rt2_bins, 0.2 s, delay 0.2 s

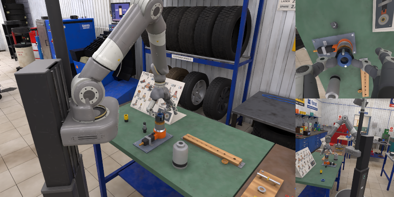R 389 313 161, 0 -1 -100, 89 45 -1, 36, tips 0 -31 158, 30 94 176, 0 28 161, -30 95 176. Base. Camera 229 -784 752, 8 91 -40, 100 -9 -2

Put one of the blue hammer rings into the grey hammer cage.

0 128 128 128 128 128 128 182 128 127 128 128 133 126 128 130 128 128 132 126 128 128 128
